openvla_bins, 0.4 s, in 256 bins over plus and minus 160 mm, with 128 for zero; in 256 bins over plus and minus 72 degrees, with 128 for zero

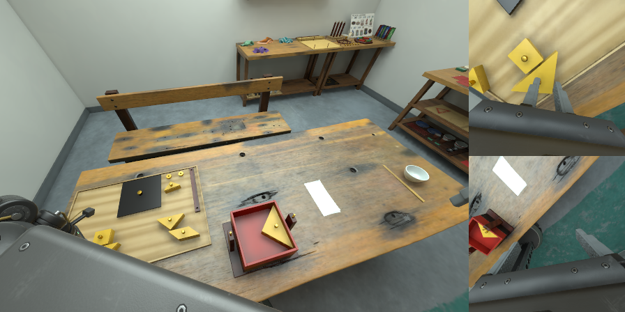R 549 110 364, 0 67 74, 96 20 -18, 110. L -520 333 618, 0 67 74, 79 45 -41, 28. Base. Head 16 48. Camera 1553, 0 -67 -74

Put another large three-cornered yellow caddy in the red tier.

128 128 128 128 128 128 255 109 139 128 128 127 128 65 128 128 128 128 128
